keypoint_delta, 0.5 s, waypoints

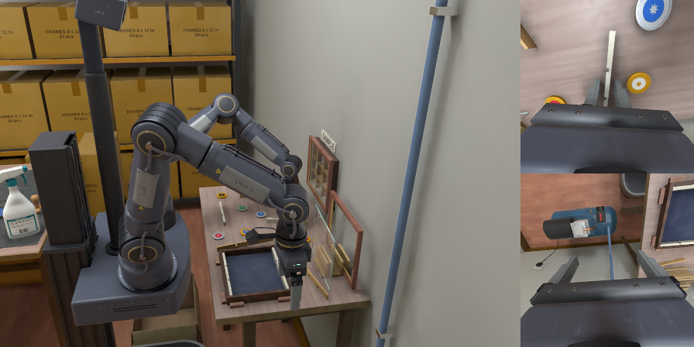R 74 674 801, 0 100 0, -18 0 98, 110. L 119 860 1402, 0 100 0, 9 0 100, 25. Base. Camera 876, 1 43 90, 100 -1 0

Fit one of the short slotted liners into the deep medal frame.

R500500499 L500500500497500475502500525
